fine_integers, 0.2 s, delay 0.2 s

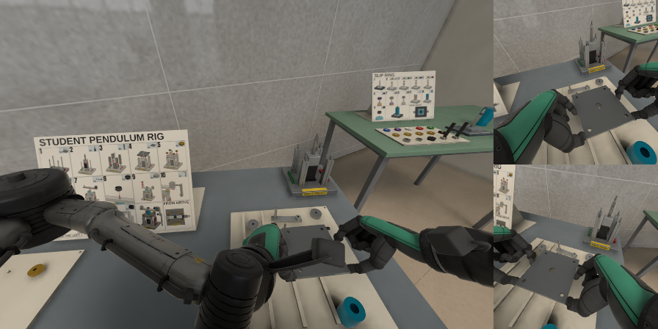R 401 -168 848, -10 48 -87, 99 17 -2, 22, tips 13 20 124, 15 72 126, 6 43 74, -10 41 66, -21 39 59. L 377 -48 849, 7 -48 -88, -98 -20 2, 22, tips 13 -21 124, 14 -72 125, 6 -44 74, -10 -40 66, -21 -39 60. Base. Head 6 21. Camera 203 10 1208, 81 10 -57, 10 -99 -3
40118,-16781,84762,-17539,-20649,-4359,2211,1274,2029,12415,1482,7183,12553,644,4297,7371,-954,4069,6570,-2088,3894,5937,37724,-4820,84912,21382,-17387,5283,2227,1306,-2078,12388,1437,-7232,12475,610,-4378,7415,-952,-4003,6561,-2147,-3912,5995,0,0,0,1073,3618

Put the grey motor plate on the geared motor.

41875,-16222,88636,-17316,-20620,-4478,2021,2742,2156,12410,1800,6927,12560,652,4325,7333,-956,4066,6576,-2062,3899,5947,40161,-6002,88817,21150,-17438,5434,2200,2677,-2067,12492,1806,-7050,12490,572,-4318,7423,-956,-4003,6565,-2117,-3932,6002,-1,3,-1,1073,3618
